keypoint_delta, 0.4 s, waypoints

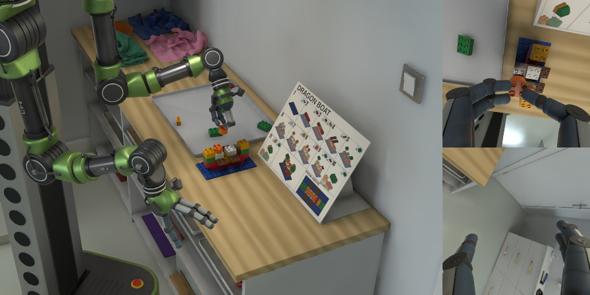R -71 1133 1282, 68 66 -31, 61 -75 -27, 126, tips 0 -75 146, 12 74 147, -12 74 147. L 6 1207 1910, 0 100 1, 48 1 -88, 14, tips 0 16 129, 12 -15 130, -12 -15 131. Base. Camera 2106, 0 56 83, 100 0 0

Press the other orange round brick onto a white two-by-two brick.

R500500500i500500500m500500500 L524516472494500510510501486t500494497i500504498m500504498 B500500500
